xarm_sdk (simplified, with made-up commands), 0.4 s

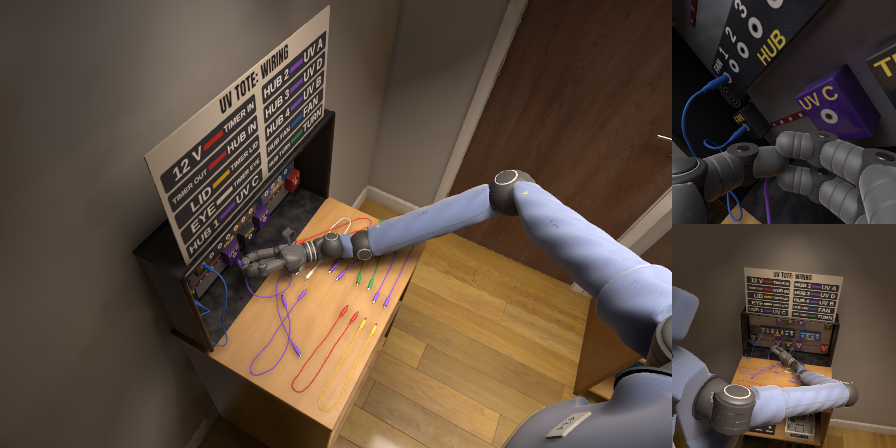R 903 49 83, 38 92 0, 70 -29 -65, 0, tips 0 -8 160, 15 3 159, -15 6 160. Base. Camera 311 341 1132, 41 -45 -79, -68 -73 7
arm.set_servo_cartesian([902.5, 48.9, 83.3, -89.7, -49.4, -22.7])
arm.set_gripper_position(0)
arm.move_thumb(0.0, -8.1, 159.6)
arm.move_index(15.2, 2.9, 159.4)
arm.move_middle(-15.2, 5.5, 159.7)
base.move(0.0, 0.0, 0.0)

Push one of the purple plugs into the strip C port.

arm.set_servo_cartesian([909.1, 46.8, 83.7, -90.6, -51.4, -22.0])
arm.move_thumb(0.0, -4.1, 156.5)
arm.move_index(15.2, 1.0, 158.6)
arm.move_middle(-15.2, 3.4, 158.6)
